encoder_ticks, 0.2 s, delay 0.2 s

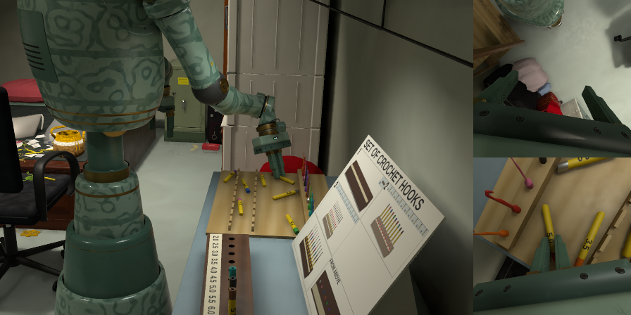R joints 27 0 -24 51 19 -102 -34, 447 -229 23, 0 -42 -91, -100 1 0, 10. L joints -6 3 -8 109 46 -125 53, 300 211 83, 0 0 -100, 0 100 0, 110. Torso joints 500. Base. Camera -597 -1326 566, 59 74 -31, 78 -62 2
2360,2044,1771,2633,2264,882,1662,10,1974,2084,1954,3285,2568,628,2648,110,500,0,0,2048

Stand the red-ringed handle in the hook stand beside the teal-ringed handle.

2284,2075,1826,2811,2307,769,1658,0,1974,2083,1953,3286,2567,627,2649,110,501,0,0,2048
